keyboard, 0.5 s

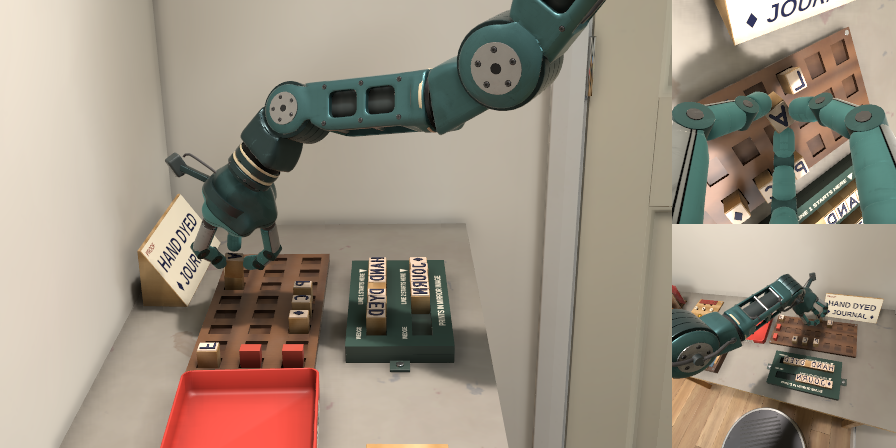R -148 517 1192, -17 85 50, 82 -16 54, 20, tips 0 -20 152, 12 7 150, -19 11 152. Camera 601, -1 37 93, 100 3 0

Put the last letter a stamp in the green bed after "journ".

> d53 r3 s17 i6 q35 l9 x15
